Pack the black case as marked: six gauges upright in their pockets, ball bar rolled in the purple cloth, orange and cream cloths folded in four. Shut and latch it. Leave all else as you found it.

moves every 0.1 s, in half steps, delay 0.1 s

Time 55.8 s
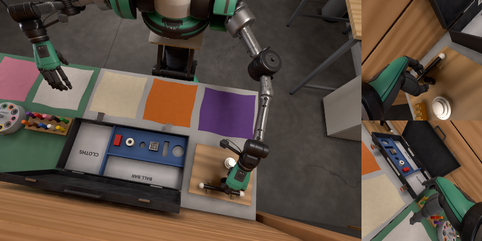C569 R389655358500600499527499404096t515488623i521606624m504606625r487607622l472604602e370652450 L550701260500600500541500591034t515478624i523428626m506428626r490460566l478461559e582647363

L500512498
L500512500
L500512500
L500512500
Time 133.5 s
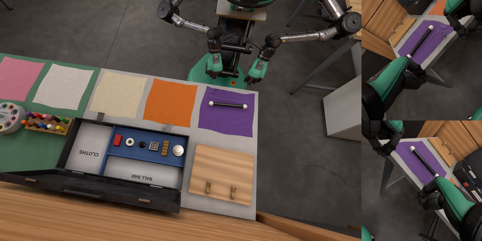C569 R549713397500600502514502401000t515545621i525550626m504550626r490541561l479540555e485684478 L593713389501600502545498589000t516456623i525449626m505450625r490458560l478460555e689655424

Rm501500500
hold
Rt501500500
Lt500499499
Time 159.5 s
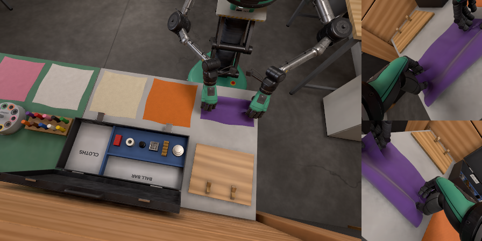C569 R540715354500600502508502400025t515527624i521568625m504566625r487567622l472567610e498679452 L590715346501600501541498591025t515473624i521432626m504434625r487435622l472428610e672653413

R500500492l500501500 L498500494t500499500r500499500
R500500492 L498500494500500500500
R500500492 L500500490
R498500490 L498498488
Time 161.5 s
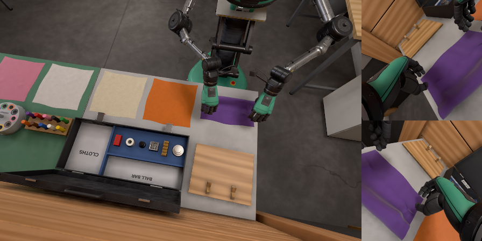C569 R538704346500600500508500400025t515527624i520567626m504567625r487567622l472569609e501674445 L588705338500600501541499591025t516473624i521432626m504433625r487433622l472431609e668650410

Lt547467485i503452493m499455502r498473502l497490500
Lt545450469i505435475m500437492r497445493l492474496
Lt519444458m501433474r496435478l490460486
Lt493454464i503474481r498456479l491461479
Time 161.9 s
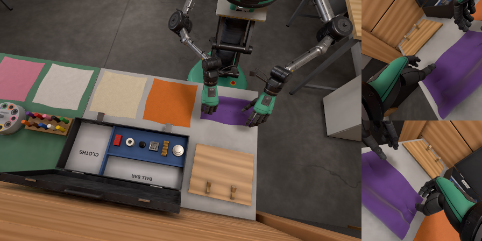C569 R538704346500600500508500400025t515527624i520567626m504567625r487567622l472569609e501674445 L588705338500600501541499591041t571423595i526367607m504367619r484378616l465404605e668650410

Lt488475479i501491491r499481486l496474481
Lt490490493i500496495m500494494r499493493l499488490
Lt495497499i500498497m500497497r499496495l500496496
R484498502t500496500i501504500m500504500r500504500l500505500 L498498520r500496496l499499498
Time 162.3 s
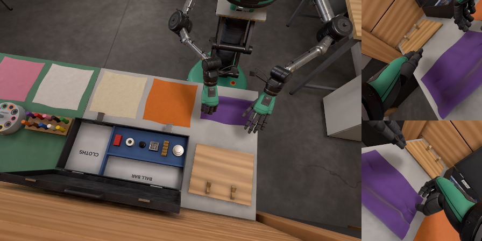C569 R538704346500600500508500400025t515527624i520567626m504567625r487567622l472569609e501674445 L588705338500600501541499591030t557397575i526357598m504347603r482357600l461378586e668650410

R454494503 L489494556e524494509
R428492504t500495500i500504500m500505500r500505500l500505500 L480498576494498500500e528498511
R420490506t500494500i500506500m500506500r500506500l500506500 L470512571484494504500t501500500l500499500
R420494506t500496500i500504500m500504500r500504500l500504500 L463528557476490505500
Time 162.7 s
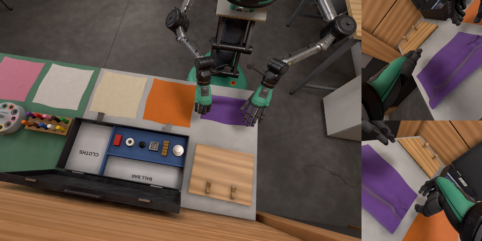C569 R527702347500600500508500400036t515521624i521572626m504573625r487573622l472575609e496673448 L585705349499600496539504592030t556396575i527357597m504347602r483355598l460377585e672650412

R420492504t500492500i500508500m500508500r500508500l500507500 L461536547472488505500t499500500
R420494504t500497500i500503500m500503500r500503500l500503500 L459538545470488505500t497499500
R420492506t500493500i500507500m500507500r500507500l500507500 L459538545468488507500
R422492506t500497500i500503500m500503500r500503500l500503500 L459538547468488507500t499499500l500500499
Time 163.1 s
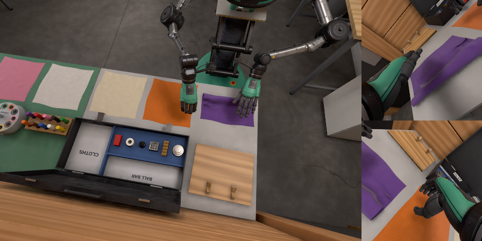C569 R511701348500600500508500400049t515515624i521579626m504579625r487580622l472582610e490671452 L577712358496597475530525592029t555396575i527357597m504347602r483355598l460377585e670659414

R422490506t500492500i500507500m500507500r500507500l500507500 L459536545468488507500e464548509
R438492505t500491500i500508500m500508500r500508500l501505500 L459538545468488507500t501500500l500500499e456548509
R466496501 L459538543468488505500l500500501
Rl500503499 L465538541472490505500l500500501
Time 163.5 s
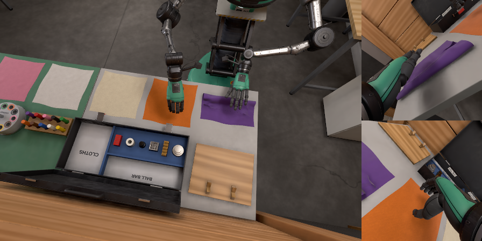C569 R498700349500600500508500400068t515505624i521588626m504588625r487589622l473589609e486669455 L569719366494589454521546586029t556396575i527357597m504347602r483355598l460377584e661669416

Rt500499500 L473532529480492504500t502501500
L486530516488496502500t501500500
L494530506t499500500
L500522502t499499500
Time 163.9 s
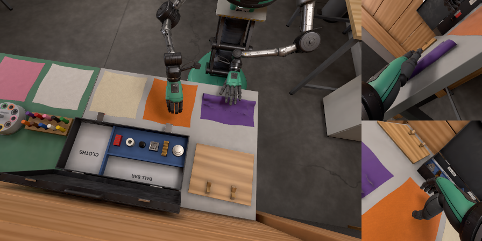C569 R498700349500600500508500400070t515504624i521589626m504589625r487590622l472592608e486669455 L565725370494583445517555582030t557397574i527357597m504347602r483355598l460377586e655676419

Lt498499500
Lt498499500
Lt501500500
Lt499500500
L500500498
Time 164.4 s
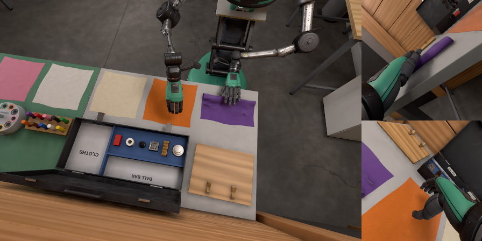C569 R499700349500600500508500400070t515504624i521589626m504589625r487590622l472592608e486669455 L565727370494584445517555582029t555396574i527357597m504347602r483355598l460377586e655676419

L500504500502500502500t501500500
L500508500504500504500t501500500
L500510502504500504500
L502508500504500504500
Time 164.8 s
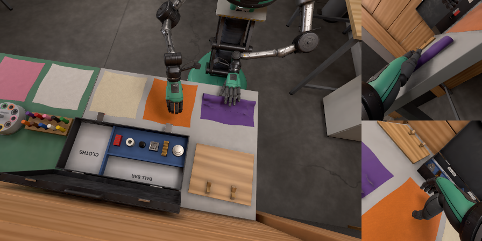C569 R499700349500600500508500400070t515504624i521589626m504589625r487590622l472592608e486669455 L565728370493584447516554583030t556396574i527357597m504347602r483355598l460377586e656676420

Lt501501500
L500502500502500502500
Lt499500500
Lt499500500
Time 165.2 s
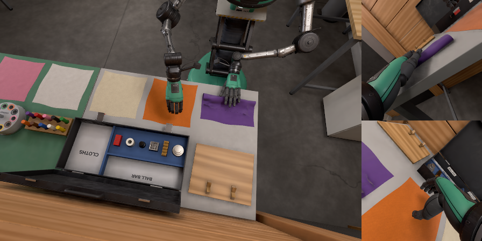C569 R499700349500600500508500400070t515504624i521589626m504589625r487590622l472592608e486669455 L565729370491585448515553584030t556397574i527357597m504347602r483355598l460377586e656677420

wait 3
L500502500
hold
L500504500
hold
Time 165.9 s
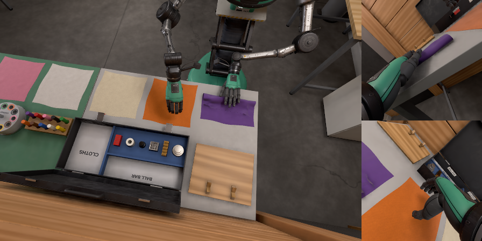C569 R499700349500600500508500400070t515504624i521589626m504589625r487590622l472592608e486669455 L565729370491585448515552584030t555396574i527357597m504347602r483355598l460377586e656677420

L502504502
hold
L500504500
hold
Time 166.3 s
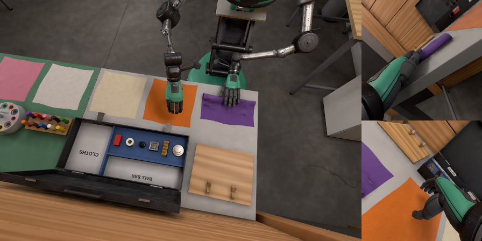C569 R499700349500600500508500400070t515504624i521589626m504589625r487590622l472592608e486669455 L565730371491585448515552584030t555396574i527357597m504347602r483355598l460377586e656677420

L500502500
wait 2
L500500502
L500502504
L502502508
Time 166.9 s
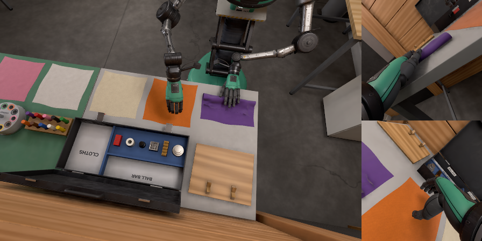C569 R499700349500600500508500400070t515504624i521589626m504589625r487590622l472592608e486669455 L565731371491585448515552584030t555396574i527357597m504347602r483355598l460377586e656678421

L502502510
L504502512
L502504514
L502504516
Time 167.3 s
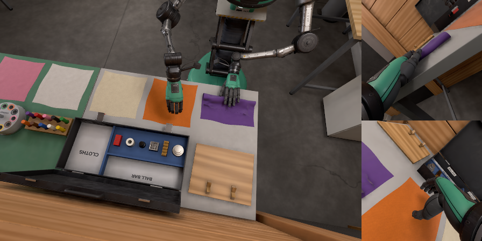C569 R499700349500600500508500400070t515504624i521589626m504589625r487590622l472592608e486669455 L566731373491585448515553584030t555396574i527357597m504347602r483355598l460377586e656678421

L502504516
L504504516l500500499
L504502514
L504502514
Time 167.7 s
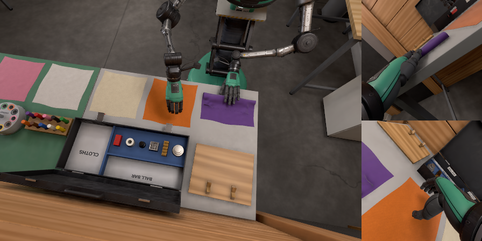C569 R499700349500600500508500400070t515504624i521589626m504589625r487590622l472592608e486669455 L566732376491585448515553584030t555396574i527357597m504347602r483355598l460377585e657679422

L504502516l500501500
L502502516l500501499
L502502514l500501499
L502502514l499501499
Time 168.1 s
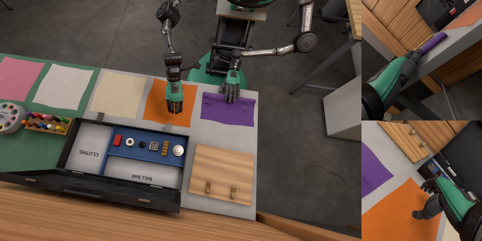C569 R499700349500600500508500400070t515504624i521589626m504589625r487590622l472592608e486669455 L567732379492585448515553584030t555396574i527356596m504347602r483355598l461379587e658680423

L502502512l499500497
L502502510l499497495
L502502506i500501502r499501500l500498497
L502502504r499501500
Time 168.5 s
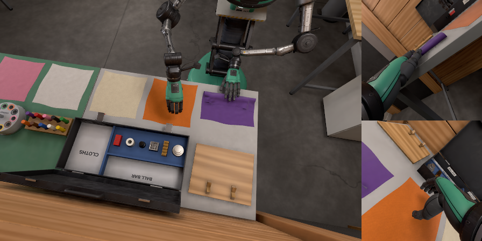C569 R499700349500600500508500400070t515504624i521589626m504589625r487590622l472592608e486669455 L567732381491585448515553584031t555396574i527355595m504347602r483354597l460378585e658680423

Li500502503r499501500
Li500501501r499501499
Lr499501499
Lr499501498
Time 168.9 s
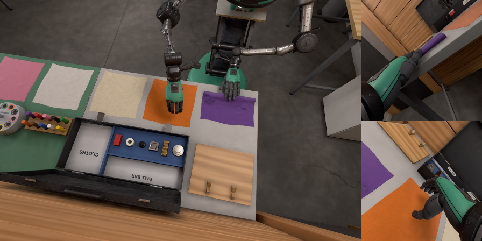C569 R499700349500600500508500400070t515504624i521589626m504589625r487590622l472592608e486669455 L567732381491585447515553583030t555396574i527356596m504347602r483355597l460377585e658681424

Li501500499
Li500502502r500499497
L500502500i500501501r500500501
Li500503502r501501503
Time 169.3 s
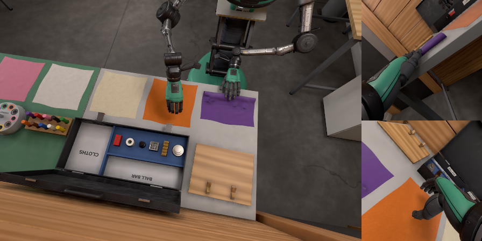C569 R499700349500600500508500400070t515504624i521589626m504589625r487590622l472592608e486669455 L567732381491585447515553583030t555396574i527356596m504347602r482355595l460377585e658681424

Li500502500r500501502
Li500503501
Li500500498
Li500502500
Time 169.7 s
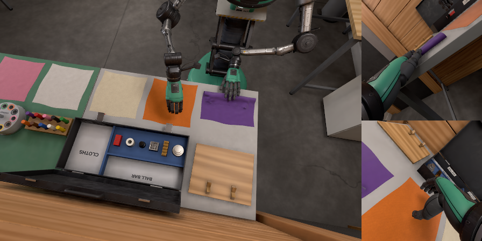C569 R499700349500600500508500400070t515504624i521589626m504589625r487590622l472592608e486669455 L567732381491585448515553583030t555396574i527356595m504347602r482355597l460377585e658681424

Li500504503
hold
Li500503504
hold
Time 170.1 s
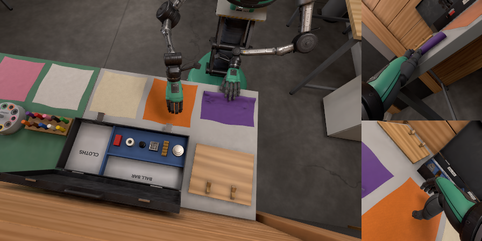C569 R499700349500600500508500400070t515504624i521589626m504589625r487590622l472592608e486669455 L567732381491585448515553584030t555396574i527357594m504347602r482355597l460377585e658681424

Li499503505
hold
Li499504506
hold
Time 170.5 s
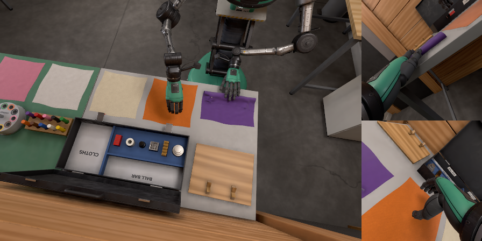C569 R499700349500600500508500400070t515504624i521589626m504589625r487590622l472592608e486669455 L567732381491585448515553584030t555396574i527356596m504347602r482355597l460377585e658681424

Li500503505
hold
hold
Li500502503
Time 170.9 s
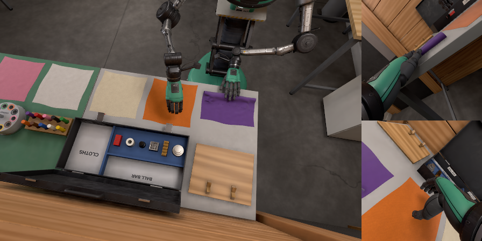C569 R499700349500600500508500400070t515504624i521589626m504589625r487590622l472592608e486669455 L567732381491585448515553583030t555396574i527356596m504347602r482355597l460377585e658681424

hold
Li500502502
L500502496
L500502492i500504504
